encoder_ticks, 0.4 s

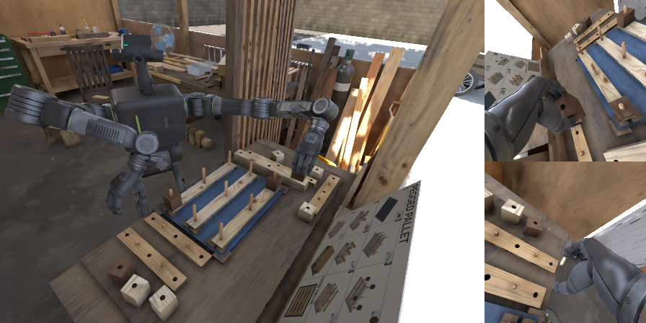R joints 130 22 -122 108 -85 95 -37, 457 -163 143, 0 0 -100, 36 -93 0, 60, tips 16 9 125, 21 84 126, 4 85 125, -13 84 122, -27 87 109. L joints 102 44 -69 35 106 -96 -65, 594 419 223, 0 0 -100, -48 87 0, 45, tips 15 -17 124, 21 -77 125, 4 -77 125, -12 -76 122, -28 -73 109. Torso joints 247. Base. Camera 1091 -125 726, -70 41 -58, 47 88 5
3523,2298,658,3277,1077,3134,1630,60,16,9,125,21,84,126,4,85,125,-13,84,122,-27,87,109,3212,2554,1267,2447,3254,958,1313,45,15,-17,124,21,-77,125,4,-77,125,-12,-76,122,-28,-73,109,247,0,0,2048

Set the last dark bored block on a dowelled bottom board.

3516,2343,632,3281,1043,3124,1612,60,16,9,125,21,83,126,4,84,125,-13,84,122,-27,87,109,3212,2555,1267,2447,3254,958,1312,30,16,-40,119,21,-65,123,4,-71,124,-13,-73,121,-27,-73,109,247,0,0,2048
